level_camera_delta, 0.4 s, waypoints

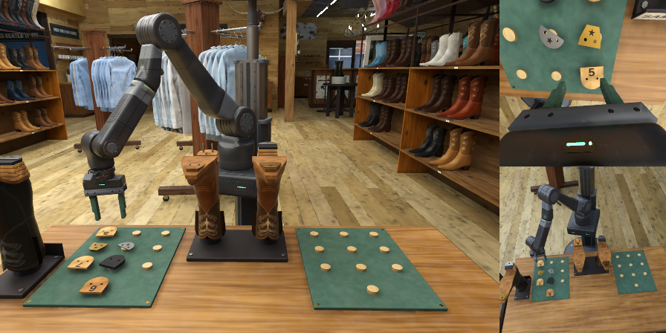R -432 429 941, 5 100 -1, -99 5 -10, 66. Base. Camera 1209, 0 28 96, 100 1 0

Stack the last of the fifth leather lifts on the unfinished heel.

R477532502501500501500 B500500500
